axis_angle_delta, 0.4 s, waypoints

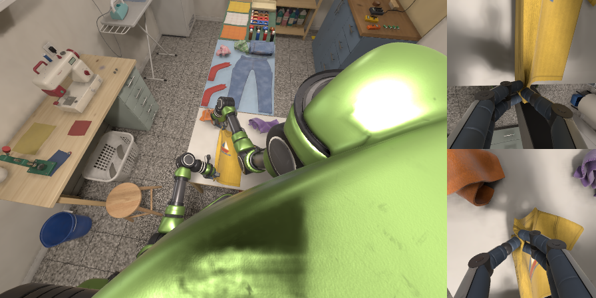R 534 -336 928, -15 -16 -98, -68 -70 22, 0, tips 0 -10 145, 12 3 146, -12 4 147. L 289 -104 927, -15 -16 -97, -67 -71 22, 0, tips 0 7 145, 12 -6 146, -12 -5 146. Base. Head -34 66. Camera 83 -35 1788, 33 -23 -91, -57 -82 0

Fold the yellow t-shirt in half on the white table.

right position: 1.5 1.5 -2.6; rotation: -0.76 0.65 0.01 5.0; gripper: 0.0; thumb: 0.0 2.6 -1.5; index: 0.0 -2.0 -1.1; middle: 0.0 -2.1 -1.1
left position: 1.5 1.5 -2.7; rotation: -0.70 0.72 0.01 5.1; gripper: 0.1; thumb: 0.0 -2.5 -1.5; index: 0.0 2.1 -1.1; middle: 0.0 2.0 -1.1
base: 0.0 0.0 -0.1
